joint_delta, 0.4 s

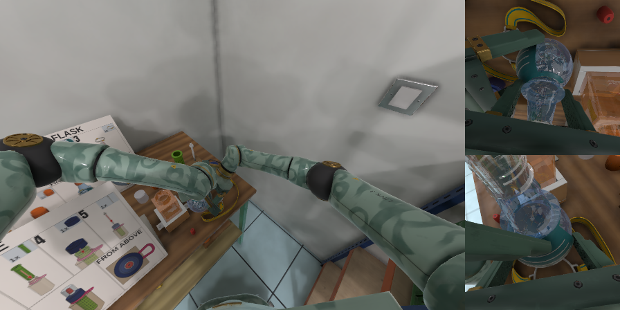R joints 67 9 -85 58 -90 73 -100, 470 60 844, -29 62 -73, 91 40 -2, 90. L joints 91 18 -113 109 83 -99 153, 461 85 897, 43 18 -89, -38 93 1, 61. Torso joints 353. Base. Camera 142 -10 1392, 70 -8 -71, -12 -99 0

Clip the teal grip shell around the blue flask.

R499497500500501499500490 L499504499503499501500494
